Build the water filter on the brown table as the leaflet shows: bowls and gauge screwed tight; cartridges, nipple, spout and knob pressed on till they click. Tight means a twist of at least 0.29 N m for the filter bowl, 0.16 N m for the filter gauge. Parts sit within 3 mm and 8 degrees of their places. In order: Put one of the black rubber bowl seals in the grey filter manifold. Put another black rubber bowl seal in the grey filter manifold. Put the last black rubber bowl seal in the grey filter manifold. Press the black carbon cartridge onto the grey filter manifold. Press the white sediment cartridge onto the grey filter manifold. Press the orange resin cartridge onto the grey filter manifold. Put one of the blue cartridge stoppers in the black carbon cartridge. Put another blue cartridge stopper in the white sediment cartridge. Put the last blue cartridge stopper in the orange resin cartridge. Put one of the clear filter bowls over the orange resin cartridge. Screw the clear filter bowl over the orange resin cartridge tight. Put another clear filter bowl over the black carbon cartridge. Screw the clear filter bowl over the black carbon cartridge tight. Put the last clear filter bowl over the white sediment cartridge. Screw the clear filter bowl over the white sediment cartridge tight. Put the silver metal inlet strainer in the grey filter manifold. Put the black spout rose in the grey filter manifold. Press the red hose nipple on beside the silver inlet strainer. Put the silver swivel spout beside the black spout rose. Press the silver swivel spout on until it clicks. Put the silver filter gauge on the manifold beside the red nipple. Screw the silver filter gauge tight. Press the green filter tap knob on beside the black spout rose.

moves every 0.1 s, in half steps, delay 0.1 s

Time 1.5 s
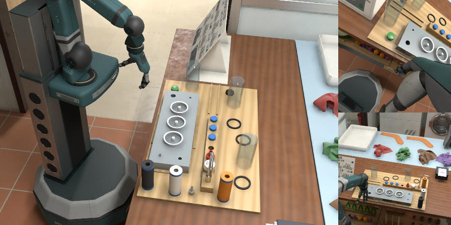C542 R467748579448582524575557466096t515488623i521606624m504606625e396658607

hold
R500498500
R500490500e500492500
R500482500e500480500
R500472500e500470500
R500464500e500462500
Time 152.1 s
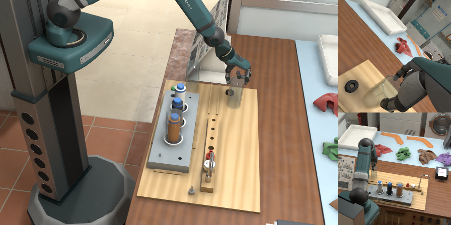C542 R572745567500600500600500498033t515514625i516581626m506544571e484627565

R497454498t501517497m500500497
R488428493
R475412483500502500500m500500497
R457410470500506500500
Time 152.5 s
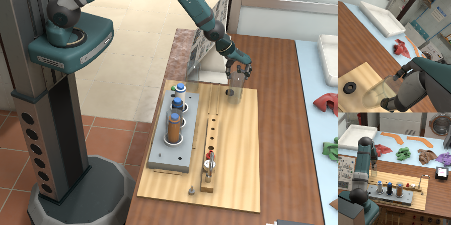C542 R571737567500600500600500498033t515514624i516581626m506544567e480622565

R439422457500508500500m500500497
R426438448500510500500
R419450441501512503500
R415458439501514503500m500501498
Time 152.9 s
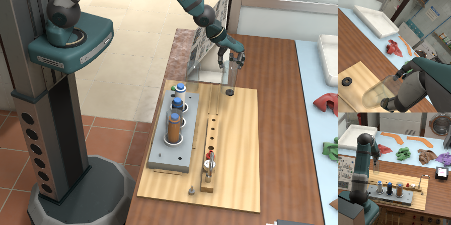C542 R559720559501600500600499492033t515514624i516581626m506544564e466608563

R414460438501516503500
R414462438500516500500
R415462436499516502500
R413462435499518502500
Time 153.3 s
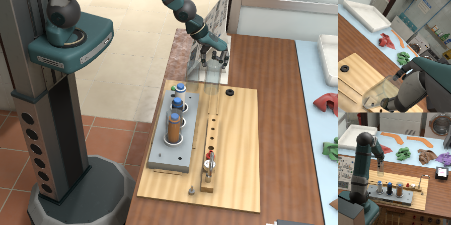C542 R542712547501600500598499481033t515515624i516581626m506545562e450598560

R413462435499518502500
R413464435499520502500
R415470436501520503500
R427486446501518503500
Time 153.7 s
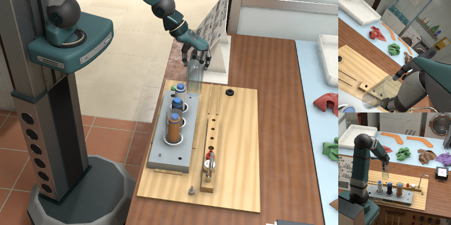C542 R524704535501600500595499469033t515514624i516581626m506545562e434591560

R445502456499514502500
R468508472499508502500
hold
hold
